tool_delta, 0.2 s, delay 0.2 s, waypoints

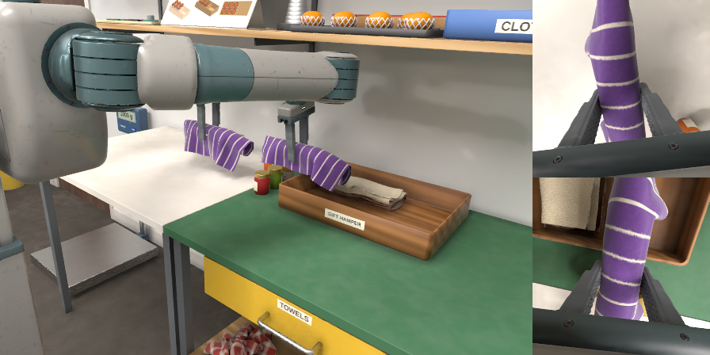R 109 386 1219, 9 99 11, -62 14 -77, 54. L -193 387 1416, 0 100 0, 63 0 78, 53. Base. Camera 529, 1 36 93, 100 -3 0

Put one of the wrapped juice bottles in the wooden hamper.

R500500499500500500492 L500500498500500500493 B500486500
